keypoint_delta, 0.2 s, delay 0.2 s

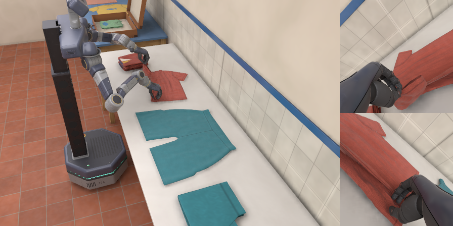R -86 1208 1737, 3 100 2, 94 -3 33, 14, tips 15 32 124, 21 62 125, 4 60 125, -13 55 122, -28 57 110. L -174 1068 1975, 11 99 3, -94 12 -32, 0, tips 16 -45 121, 21 -54 124, 4 -56 124, -13 -52 122, -27 -54 109. Base. Camera 1226, 1 62 79, 100 -1 0

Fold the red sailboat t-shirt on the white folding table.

R500501500504501501496501498t500500500i500501500m500500500r500500500l500500500 L446519483518498507517494506t501495498i499504499m500502499r500499500l500500500
